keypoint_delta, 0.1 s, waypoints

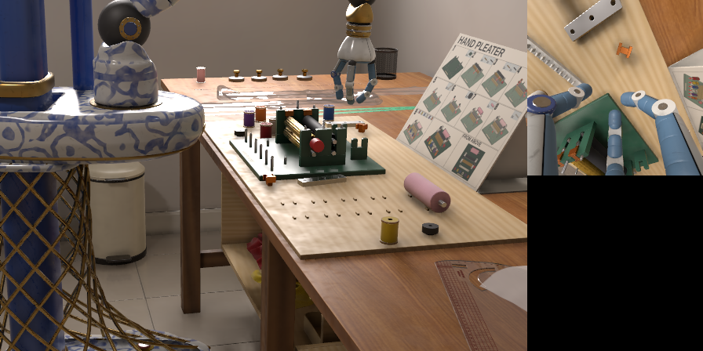R 224 429 2090, -4 100 1, 66 3 -75, 35, tips 0 -42 147, 15 8 146, -15 8 146. Base. Camera 1338, 1 29 96, 100 -2 0

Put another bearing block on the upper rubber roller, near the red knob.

R535533541497501494518498503t500500500i500500500m501499500 B500500500
